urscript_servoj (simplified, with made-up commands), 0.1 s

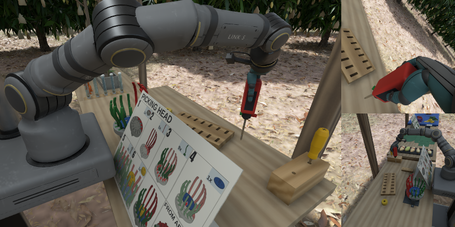R joints 55 58 62 60 -21 58 -47, 607 -147 262, -1 3 -100, 83 55 1, 35, tips 9 14 104, 21 61 105, 5 63 105. Torso joints 589. Base. Camera 123 -495 479, 44 77 -46, 87 -49 0
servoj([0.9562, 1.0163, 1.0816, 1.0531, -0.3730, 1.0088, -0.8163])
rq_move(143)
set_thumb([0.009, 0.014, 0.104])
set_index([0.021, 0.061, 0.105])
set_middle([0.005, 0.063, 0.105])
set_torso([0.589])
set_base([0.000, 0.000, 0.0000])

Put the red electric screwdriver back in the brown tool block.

servoj([0.9586, 1.0119, 1.0831, 1.0581, -0.3723, 1.0075, -0.8145])
rq_move(191)
set_thumb([0.015, 0.053, 0.090])
set_index([0.018, 0.043, 0.100])
set_middle([0.004, 0.043, 0.098])
set_base([0.026, -0.024, 0.0003])
